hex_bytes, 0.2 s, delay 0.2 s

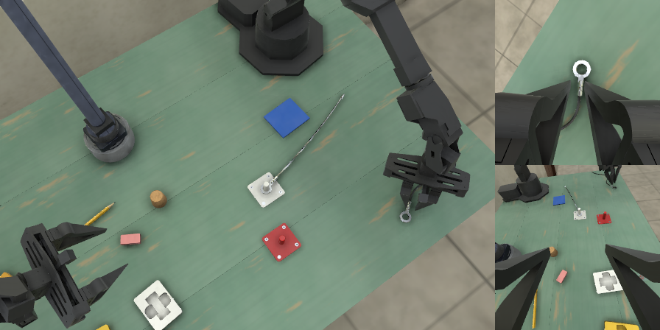R -228 705 151, 63 61 48, 58 5 -82, 66. L 325 888 288, 0 96 -28, -93 11 35, 17. Camera 916, -1 92 39, 100 1 0

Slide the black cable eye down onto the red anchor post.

8008008008008008000007F980381B800800800BFD
